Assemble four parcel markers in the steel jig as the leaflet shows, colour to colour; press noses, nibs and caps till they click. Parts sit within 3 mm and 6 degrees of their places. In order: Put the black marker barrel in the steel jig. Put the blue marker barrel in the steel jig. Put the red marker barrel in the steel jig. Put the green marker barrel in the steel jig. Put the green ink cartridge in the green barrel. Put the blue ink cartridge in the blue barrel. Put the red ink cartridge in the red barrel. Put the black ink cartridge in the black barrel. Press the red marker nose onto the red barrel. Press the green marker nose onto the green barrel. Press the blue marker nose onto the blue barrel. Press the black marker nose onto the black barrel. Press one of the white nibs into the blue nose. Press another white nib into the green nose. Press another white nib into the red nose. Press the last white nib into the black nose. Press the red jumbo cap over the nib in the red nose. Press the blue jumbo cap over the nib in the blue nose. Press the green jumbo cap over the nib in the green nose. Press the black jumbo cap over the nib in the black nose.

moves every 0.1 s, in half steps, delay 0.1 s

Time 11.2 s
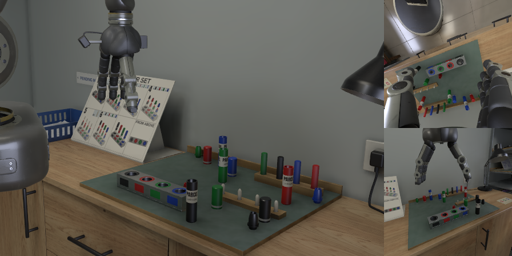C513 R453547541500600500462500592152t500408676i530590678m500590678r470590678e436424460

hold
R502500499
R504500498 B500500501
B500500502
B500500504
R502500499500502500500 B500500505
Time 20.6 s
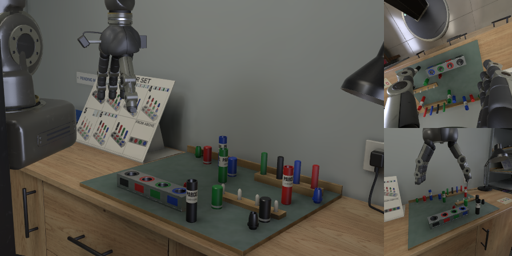C513 R452547541500600500461500592152t500408676i530590678m500590678r470590678e419415472

R493500477 B512500500
R494500479 B511500500
R495500482 B509500500
R495500485 B508500500
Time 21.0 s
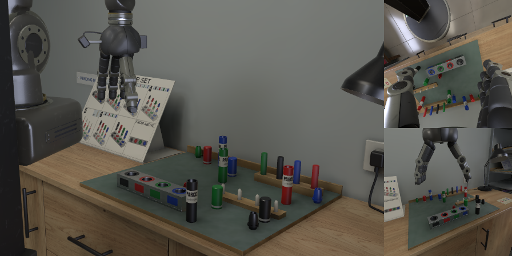C513 R452547541500600500461500592152t500408676i530590678m500590678r470590678e419414473

R496500487 B507500500
R497500490 B506500500
R499500494
R498500496 B502500500
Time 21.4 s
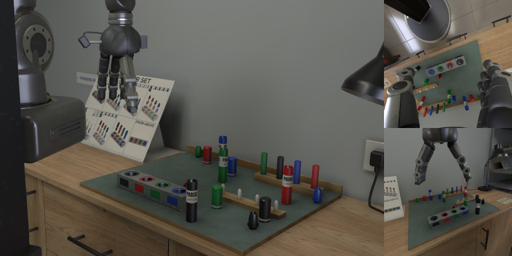C513 R453547542500600500461500592152t500408676i530590678m500590678r470590678e419414474

hold
R500500500
hold
hold
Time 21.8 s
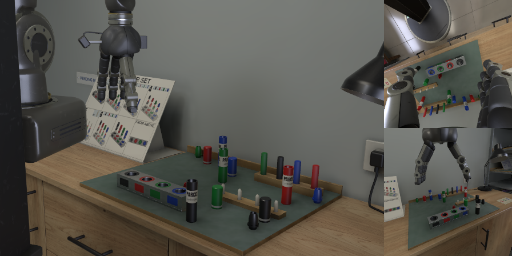C513 R452547541500600500461500592152t500408676i530590678m500590678r470590678e419414474

Ri500501500r500501500
Ri500508497r500508497
Ri500517491r500517491
Ri500528483r500528483
Ri500524485r500524485
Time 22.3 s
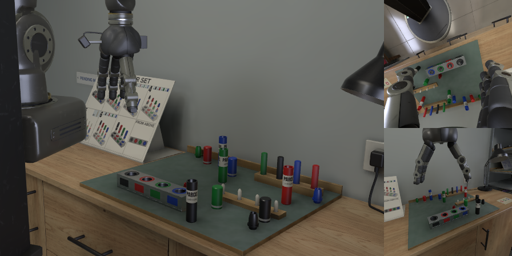C513 R452547541500600500461500592152t500408676i530601673m500590678r470601673e419414474

Ri500518487r500518487
Ri500509492r500509492
hold
hold
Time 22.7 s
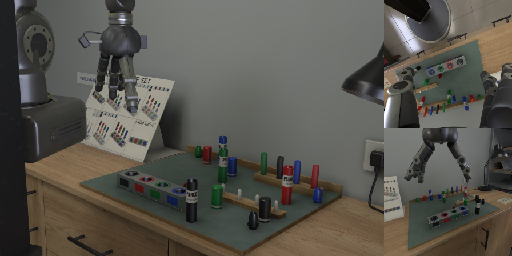C513 R452547541500600500461500592152t500407676i530623658m500590678r470623658e419414474

R512508492500496500500t500506500m500494500
R524518481500494500500t500512500m500488500
R536526473501492502500t500511500m500489500
R540532469503488501500t500510499m500490499
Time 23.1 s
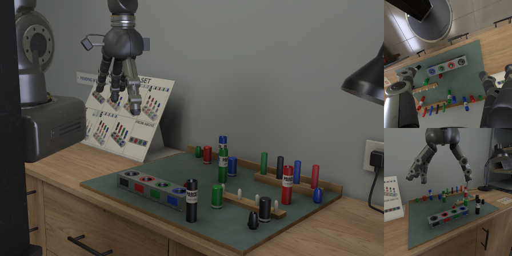C513 R455549539500600500459500591148t500413677i530624657m500584679r470624657e420414475

R544534467502488499500t500508499m500489499
R544532467502488499500t500507500m500489500
R544532467500488500500t500506500m500488500
R544532467500488500500t500507500m500487500
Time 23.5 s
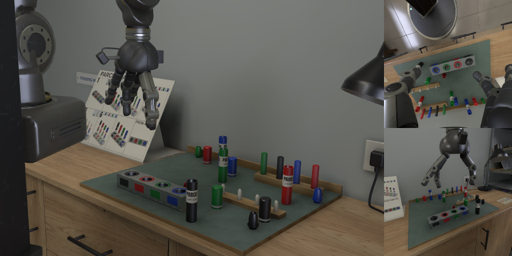C513 R466557531499600502449498586121t500425676i530624657m500569678r470624657e425415479

R546534466503488501500t500507500m500488500
R544534467503488501500t500508500m500488500
R544532467502488499500t500508499m500488500
R545532469502488499500t500509499m500488500
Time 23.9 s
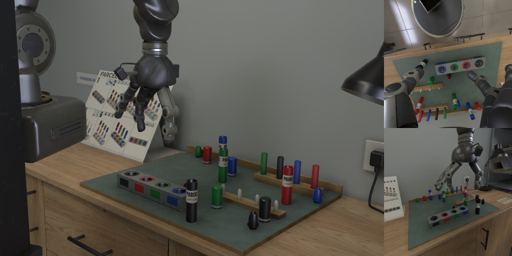C513 R474564525498600503442497582102t500431676i530624657m500556678r470624657e431417483

R544532467500488500500t500509500m500488500
R544532467500488500500t500510500m500488500
R545534469502490499500t500510500m500488500
R545534469502490499500t500510500m500495500
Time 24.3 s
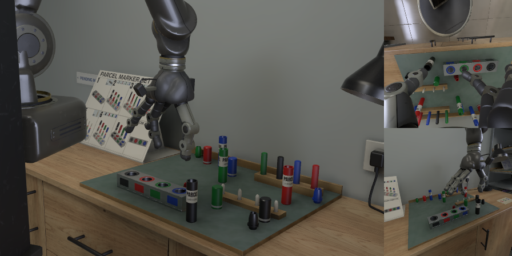C513 R486572517497600503434495575075t500442676i530624657m500540678r470624657e443421487

R542534468500488500500t500511500m500495500
R540534469500488500500t500512500m500497500
R531530478t500512500
R518522487500498500500t500512500m500498500
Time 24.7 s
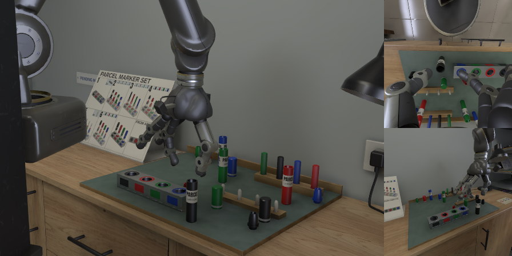C513 R495580510496600504428495569057t500454676i530624657m500534678r470624657e454425489

R508512494t500504499i500499501m500493498r500499501
R503504496t500516496i500497503m500473491r500497503
Rt500502500i500500501m500498500r500500501
R500500500t500516497i500497503m500484495r500497503
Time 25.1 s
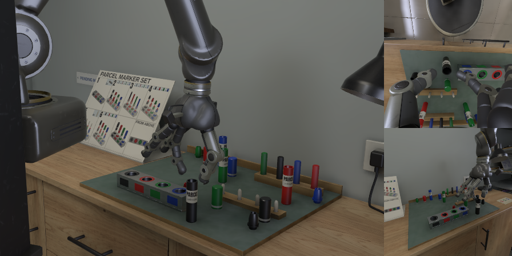C513 R497583508496600503428494569030t500466674i530623658m500519674r470623658e456426489

Rt500498502i500501499m500515505r500501499
Ri500501499m500512503r500501499
hold
hold
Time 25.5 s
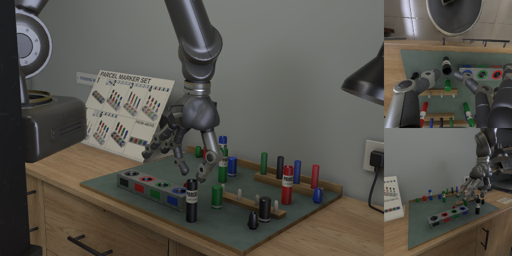C513 R497583509496600503428495569034t500469675i530623658m500526677r470623658e456426489

hold
hold
R500516500t500505500m500496500
R501532502m500495500
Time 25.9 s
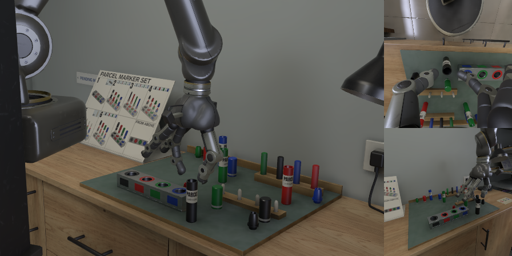C513 R497583509496600504428495569043t500466676i530624657m500532678r470624657e456426489

R501534502t500505500m500495500
R501526502t500505500m500495500
R499512498t500505500m500495500
R499504498t500505500m500495500
